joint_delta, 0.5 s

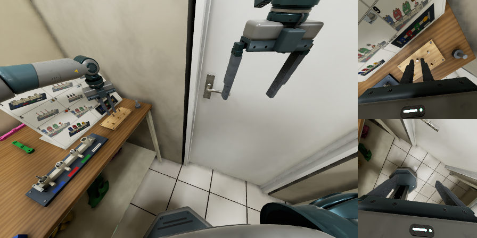R joints -12 136 40 125 -42 79 -121, 391 -268 315, 0 0 -100, -12 -99 0, 128. L joints 99 37 -105 80 -81 82 -109, 704 278 51, 0 0 -100, 50 -87 0, 23. Torso joints 638. Base. Camera 134 -14 514, 68 -12 -72, -18 -98 0

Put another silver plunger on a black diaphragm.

L485499498499490486501500 B500500500
